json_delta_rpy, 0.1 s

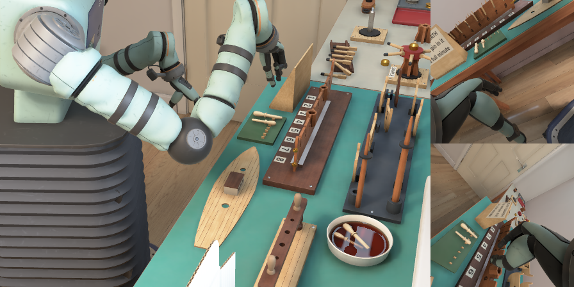R 522 20 161, 15 -9 -98, 50 87 0, 9, tips 12 24 105, 13 54 105, 6 36 62. L 292 144 -20, -23 -14 -96, -97 9 22, 81, tips 13 10 103, 18 -89 104, 3 -90 105. Base. Camera 408 -1182 764, -2 84 -54, 100 1 -1

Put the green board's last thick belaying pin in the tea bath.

{"right": {"position": {"x": -6.6, "y": 19.1, "z": -10.5}, "rotation": {"roll": -0.2, "pitch": -0.1, "yaw": 2.1}}}
